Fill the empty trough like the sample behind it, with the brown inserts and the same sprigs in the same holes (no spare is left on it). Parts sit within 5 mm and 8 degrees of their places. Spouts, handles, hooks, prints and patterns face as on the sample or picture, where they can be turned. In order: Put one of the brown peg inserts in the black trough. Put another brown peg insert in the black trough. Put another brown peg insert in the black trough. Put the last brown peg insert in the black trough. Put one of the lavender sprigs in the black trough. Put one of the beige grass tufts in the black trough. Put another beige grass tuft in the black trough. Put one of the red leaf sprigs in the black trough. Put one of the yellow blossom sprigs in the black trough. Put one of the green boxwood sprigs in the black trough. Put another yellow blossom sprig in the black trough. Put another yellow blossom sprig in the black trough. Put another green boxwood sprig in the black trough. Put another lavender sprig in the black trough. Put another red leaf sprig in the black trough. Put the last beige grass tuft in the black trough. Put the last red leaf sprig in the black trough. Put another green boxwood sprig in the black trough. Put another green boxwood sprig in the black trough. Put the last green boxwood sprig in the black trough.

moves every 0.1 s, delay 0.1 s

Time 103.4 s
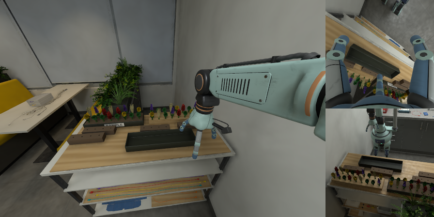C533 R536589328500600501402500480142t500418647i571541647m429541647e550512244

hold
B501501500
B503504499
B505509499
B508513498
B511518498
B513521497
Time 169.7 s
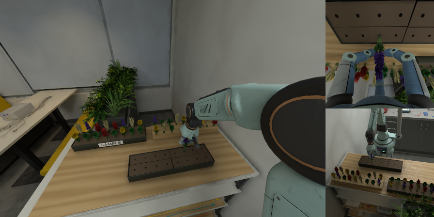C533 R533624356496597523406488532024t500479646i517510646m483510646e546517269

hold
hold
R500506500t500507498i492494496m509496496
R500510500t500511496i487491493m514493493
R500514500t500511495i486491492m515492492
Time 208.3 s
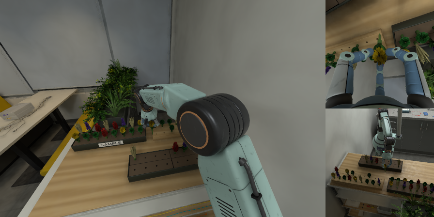C533 R480612378505595531422485560033t500475646i521512646m479513646e524533288

R482484452i495496498m505496498
R482484452
R481484451499501500500
R481488451
R481495451
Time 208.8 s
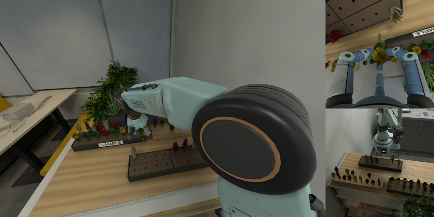C533 R470603352505595531422485561033t500475646i521512646m479512646e526523272

R483510456
R486525463
R490535475
R495536488
R498529496
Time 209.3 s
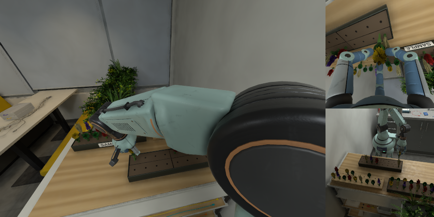C533 R462611330505595530422485561033t500475646i521511646m479512646e526520266

R499519499
R500510500i494498498
R500503500500500500500
hold
hold
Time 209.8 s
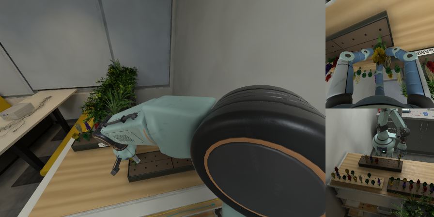C533 R462620329505595530422485561033t500475646i521512646m479512646e523522267

hold
R499500495
R497501490
R498504493
R499507499
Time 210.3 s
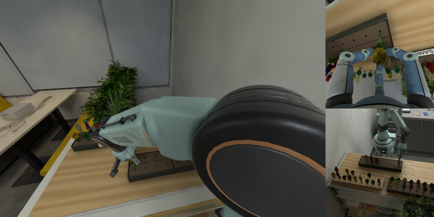C533 R461620327505595530422485561033t500475646i521512646m479512646e523521267

R500509504
R501509505
R501508502
R500507499
hold
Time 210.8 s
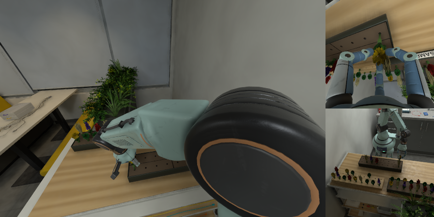C533 R461624327505595530422485561032t500476646i520512645m478512646e522522268

hold
R500502500
Ri495496498m507497498
hold
hold
R500506500t500507498i491494496m511495495
